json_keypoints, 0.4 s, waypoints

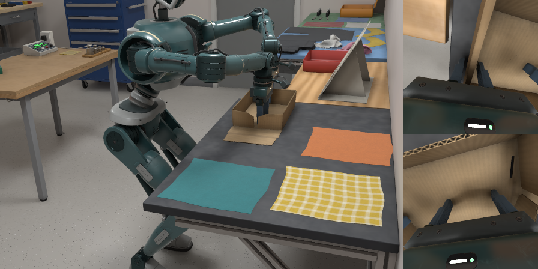R 432 -48 795, 0 0 -100, 4 -100 0, 89. L 411 141 806, 0 0 -100, 1 -100 0, 30. Base. Camera 809 -1572 1358, -35 86 -37, 93 36 -4
{"right": {"points": [431.7, -47.8, 915.0, 430.3, 6.9, 795.0, 434.1, -102.4, 794.9]}, "left": {"points": [410.9, 141.2, 926.3, 411.1, 116.3, 806.3, 410.4, 166.0, 806.3]}, "base": [0.0, 0.0, 0.000]}

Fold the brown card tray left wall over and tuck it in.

{"right": {"points": [431.9, -48.0, 913.0, 430.6, 6.6, 792.9, 434.5, -102.9, 793.0]}, "left": {"points": [411.6, 141.2, 984.7, 411.5, 116.4, 864.7, 410.8, 166.0, 864.7]}}
